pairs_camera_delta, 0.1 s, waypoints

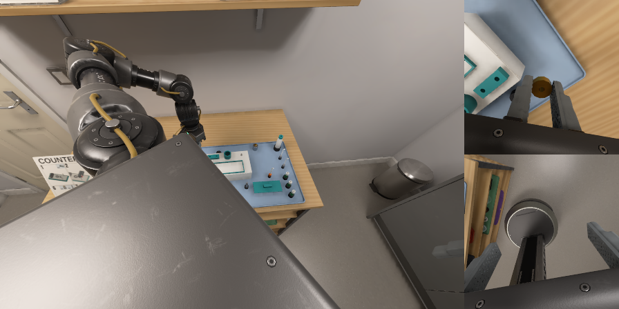R 409 210 267, 0 59 81, 62 63 -46, 110. L -164 -39 782, 0 59 80, -70 -58 43, 23. Base. Head 52 54. Camera 732, 0 -59 -81

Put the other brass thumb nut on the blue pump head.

R: position x=+1 y=+1 z=+0 | L: position x=-74 y=-30 z=+27 rotation rx=+0.1 ry=-9.0 rz=-12.2 grip=-8 | base forward=+0 left=+0 turn_left=+0.0 | head pan=-1.0 tilt=+0.0
